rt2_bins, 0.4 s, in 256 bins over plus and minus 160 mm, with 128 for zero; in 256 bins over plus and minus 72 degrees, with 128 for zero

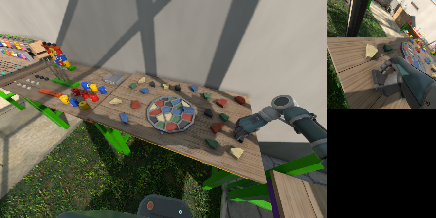R 476 -359 21, 0 0 -100, -34 94 0, 33, tips 15 22 124, 23 72 125, 6 69 125, -10 40 66, -21 39 59. Base. Camera 131 7 551, 66 10 -74, 15 -99 0

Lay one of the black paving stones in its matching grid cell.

0 128 128 140 128 128 128 214 130 143 122 127 118 126 127 118 124 128 128 126 129 128 125 128 128 128
